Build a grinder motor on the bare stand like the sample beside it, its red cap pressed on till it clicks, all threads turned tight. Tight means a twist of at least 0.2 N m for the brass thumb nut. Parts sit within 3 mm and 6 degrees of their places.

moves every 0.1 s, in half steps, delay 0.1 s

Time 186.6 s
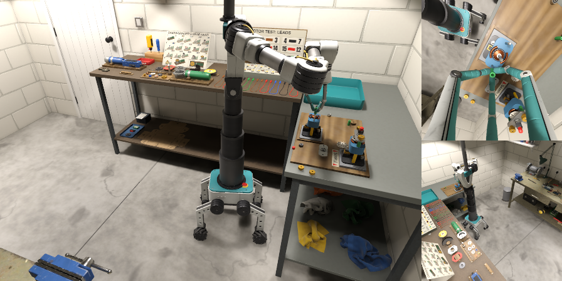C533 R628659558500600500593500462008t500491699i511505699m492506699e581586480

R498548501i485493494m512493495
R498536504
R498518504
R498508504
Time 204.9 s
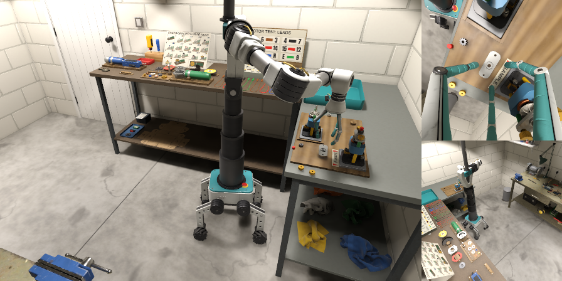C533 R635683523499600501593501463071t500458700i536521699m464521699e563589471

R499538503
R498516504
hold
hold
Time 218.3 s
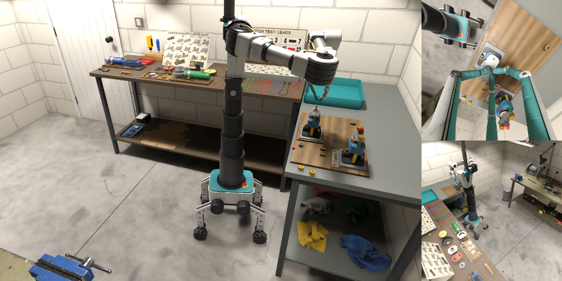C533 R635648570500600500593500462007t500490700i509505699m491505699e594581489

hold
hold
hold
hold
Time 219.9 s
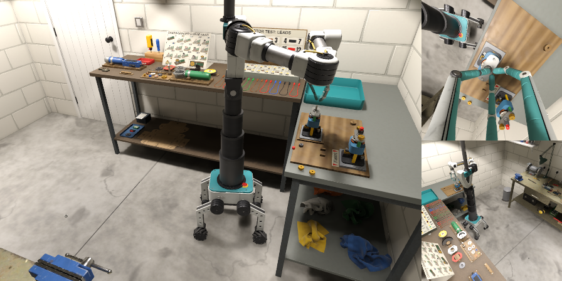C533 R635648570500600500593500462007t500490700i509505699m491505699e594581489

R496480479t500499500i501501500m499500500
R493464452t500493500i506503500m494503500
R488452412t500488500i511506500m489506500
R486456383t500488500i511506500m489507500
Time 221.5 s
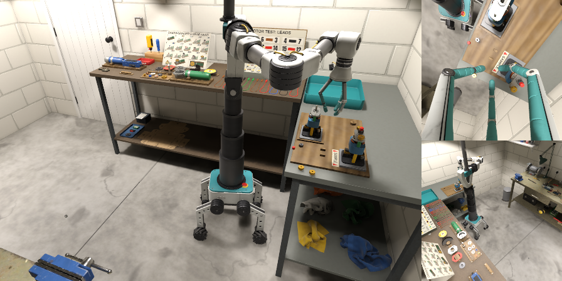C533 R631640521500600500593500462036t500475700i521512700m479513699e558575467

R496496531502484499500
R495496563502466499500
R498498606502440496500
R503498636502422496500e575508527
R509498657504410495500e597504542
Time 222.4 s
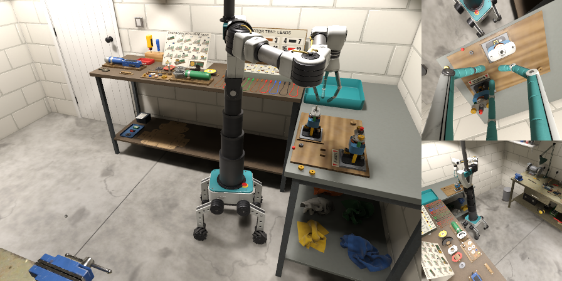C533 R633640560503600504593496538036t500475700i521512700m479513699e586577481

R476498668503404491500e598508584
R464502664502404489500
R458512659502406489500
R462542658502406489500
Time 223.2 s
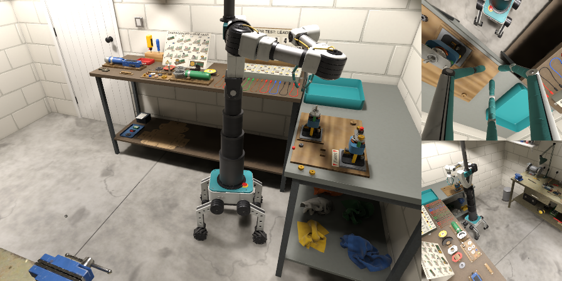C533 R624651612505599511512489599036t500475700i521512700m479513699e613586514

R486624657502410484500e533560631
R489606636502422484500
R491578606501438487500
R494544564502462492500
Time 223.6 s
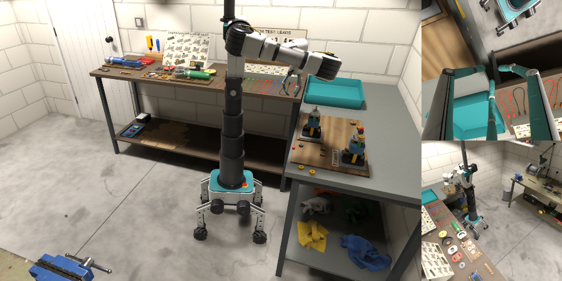C533 R622674641507599514455490589036t500475700i521512700m479513699e620598542

hold
R498504508
hold
hold
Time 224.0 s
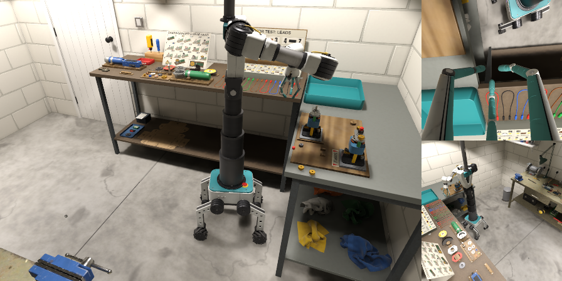C533 R621678647507598516445491583036t500475700i521512700m479513699e620599544

R522480505502508496500
R549458509503516493500
R586426515506526487500
R613404519509534485500
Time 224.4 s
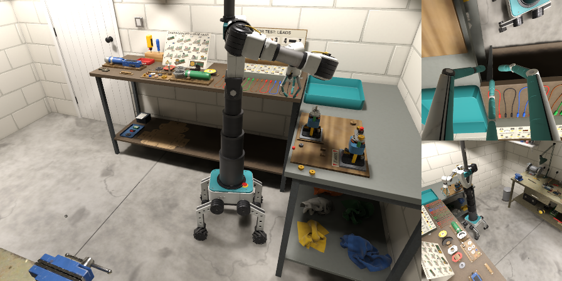C533 R626674648511598517449491586036t500475700i521512700m479513699e621596544

R630388523512540482500
R637382523514542481500
R638382525516542480500
R640382524518542481500e511448521
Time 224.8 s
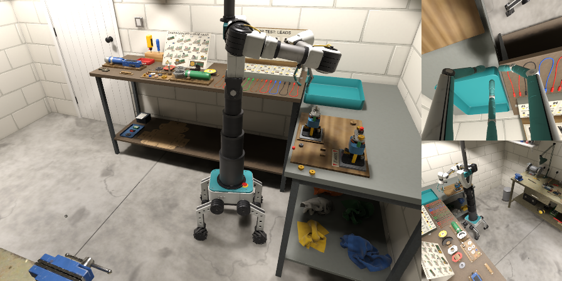C533 R649655652524595520469489594036t500475700i521512700m479513699e623588547

R640382524521542481500
R634380522521540481500
R609382520518532484500
R579384515513524487500
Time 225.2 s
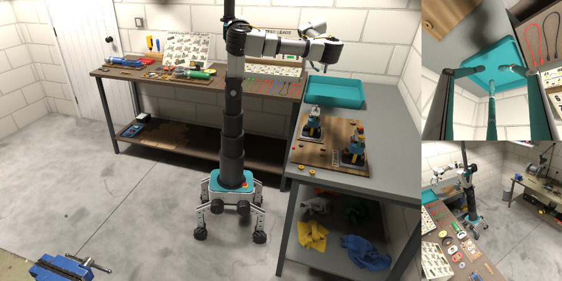C533 R674635656538589523490479597036t500475700i521512700m479513699e625580551

R543402510
R518422505
R504454502
R498478501502500499500
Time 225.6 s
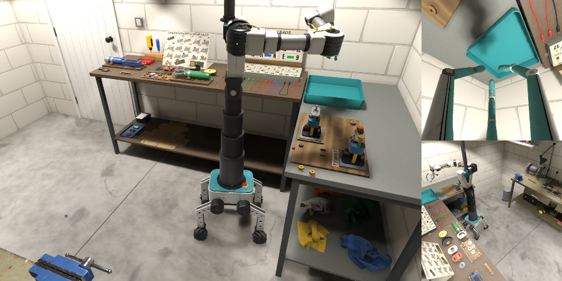C533 R682619657544587524497475597036t500475700i521512700m479513699e625573554

R497494502
hold
hold
hold
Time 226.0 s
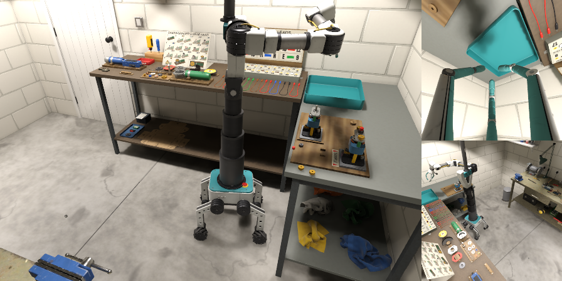C533 R682617657544586524497474597036t500475700i521512700m479513699e625573553

hold
R498500504
hold
R496500505
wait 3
R505508518505496497500
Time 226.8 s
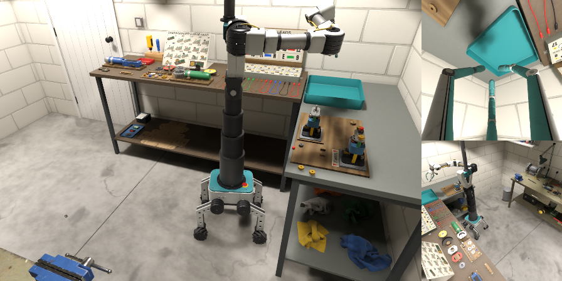C533 R682618657544586524497475597036t500475700i521512700m479513699e625573553

R515520541510490493500
R527550571520480490500
R538576595526474485500e495574522
R543600610531470482500
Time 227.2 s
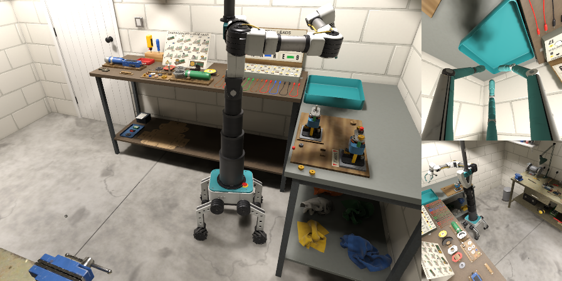C533 R686624668545582536487466593036t500475700i521512700m479513699e625581556

R545606616534470478500
R544612619534470475500
R547612620535472473500
R545612621534472471500
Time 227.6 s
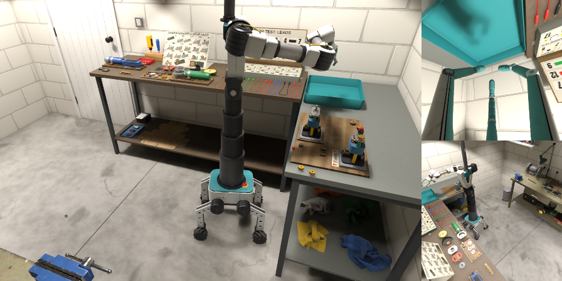C533 R694642689546567558467452581036t500475700i521512700m479513699e621598564

R545610616534474471500
R536590599529480474500
R526568573522486479500
R517536544515492486500
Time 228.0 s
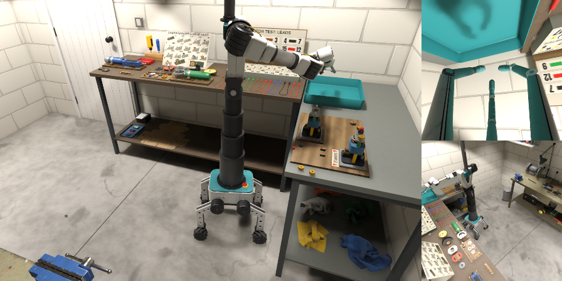C533 R701657707545549574450445567036t500475700i521512700m479513699e615611579

hold
hold
hold
hold
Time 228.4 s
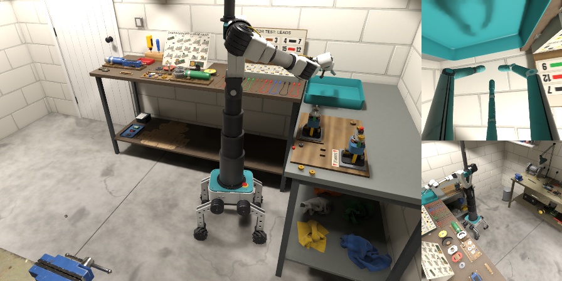C533 R702659710546545577447445564036t500475700i521512700m479513699e613612583

hold
hold
R496496498
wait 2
R497498499
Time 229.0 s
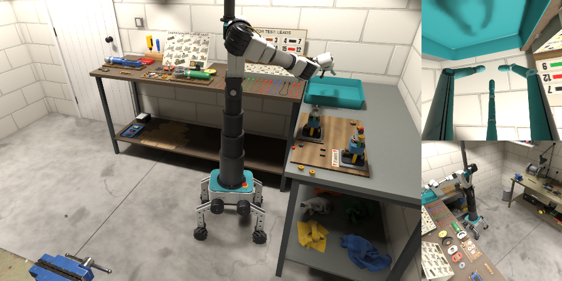C533 R702659710546545576447445564036t500475700i521512700m479513699e613613582

hold
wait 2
B497500501
B490501502
B478503503
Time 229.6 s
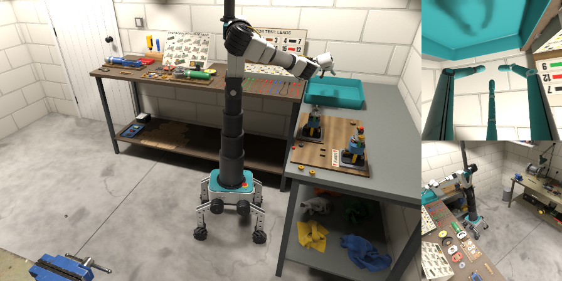C533 R701659710545545577447445564036t500475700i521512700m479513699e612613583

B466504504
B456505506
B447505508
B440506509
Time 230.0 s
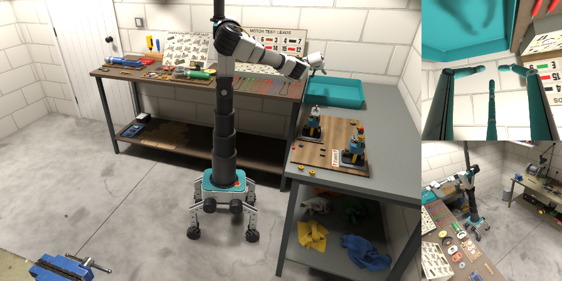C533 R682659717544545577446445563036t500475700i521512700m479513699e596613588

B435507510
B432507510
B431507510
B432507510
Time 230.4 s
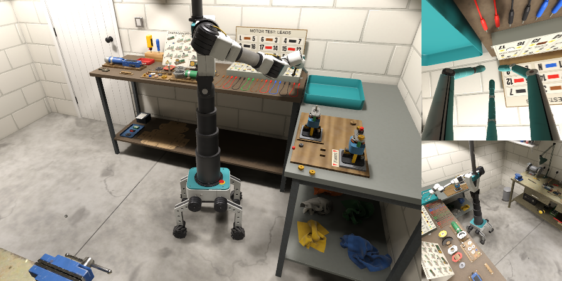C533 R651659727542545579444445562036t500475700i521512700m479513699e569613595

B436507509
B441506508
B449505507
B458505506
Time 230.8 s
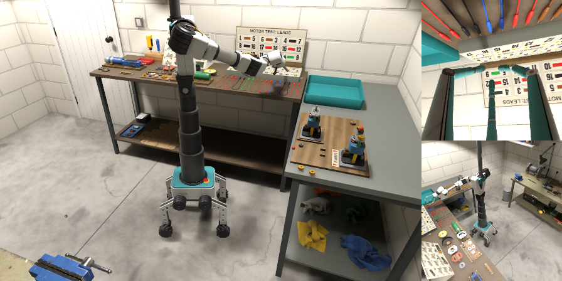C533 R624659735540545580442445561036t500475700i521512700m479513699e545613602

B469504505
B480502503
B491501502
hold
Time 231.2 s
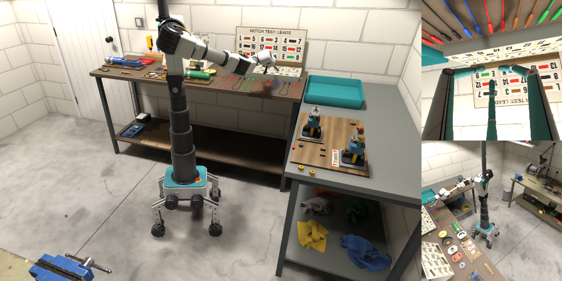C533 R613659739539545580442445560036t500475700i521512700m479513699e535612604

hold
hold
hold
R485498474
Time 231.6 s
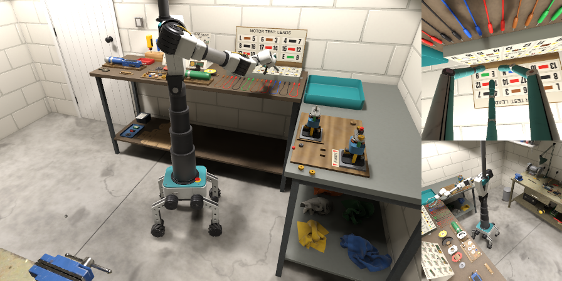C533 R614659738539545580442445560036t500475700i521512700m479513699e535612604

R474500445499502498500
R458502403499506498500
R446500373499508498500
R442500356499508498500
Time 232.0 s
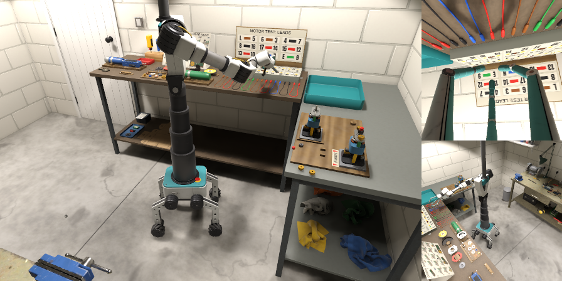C533 R608660725542546578443446562036t500475700i521512700m479513699e535622587

R442500352499508498500
R443504358499508498500
R446506366499508498500
R450510372498508497500
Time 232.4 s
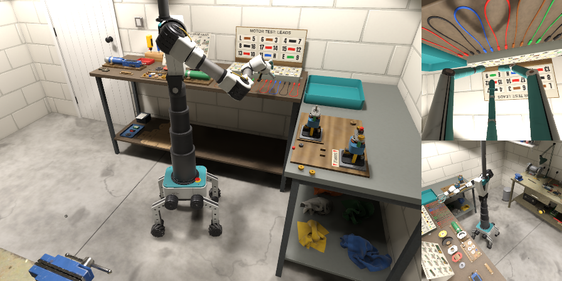C533 R600660700546546576446447565036t500475700i521512700m479513699e529631562

R454512377498508497500
R457514383496508498500
R457514387497508499500
R461516392497508499500
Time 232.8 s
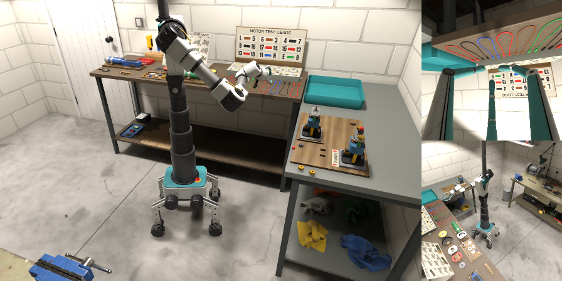C533 R593662679550547573449449569036t500475700i521512700m479513699e519635543

R464522397499508498500
R468538399498510497500
R473558403498512497500
R475586407498514497500
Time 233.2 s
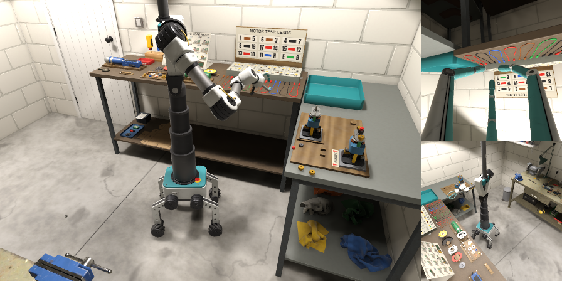C533 R588668660555547569452450572036t500475700i521512700m479513699e507638529

R477608410498514497500
R479626416495514496500
R479632423495512496500
R480632437498512497500
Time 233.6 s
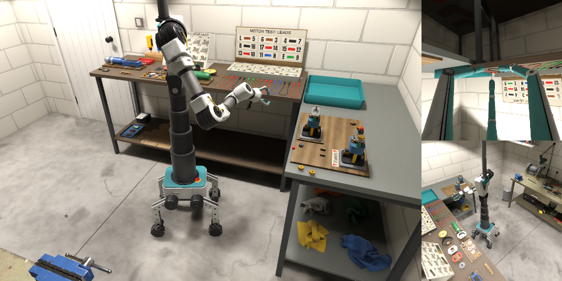C533 R585688645561547564457452577036t500475700i521512700m479513699e490646525

R481630445498512497500
R481628453498510497500
R482626457498508497500
R481628460499508498500
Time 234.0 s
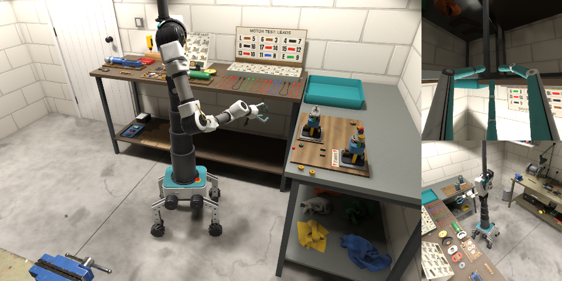C533 R583710635565547560461454579036t500475700i521512700m479513699e474655530

R482630462497508499500
R481632464497508499500
R484634468497508499500
R486638471499508498500
